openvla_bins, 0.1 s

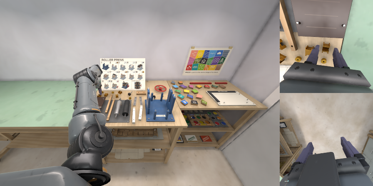R 298 504 -105, 0 80 59, 12 59 -80, 94. L -407 3 933, 0 80 59, -99 -8 10, 46. Base. Head 83 36. Camera 603, 0 -80 -59

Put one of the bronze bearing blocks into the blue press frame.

128 128 128 128 128 128 255 128 132 131 128 128 128 125 128 128 128 128 128
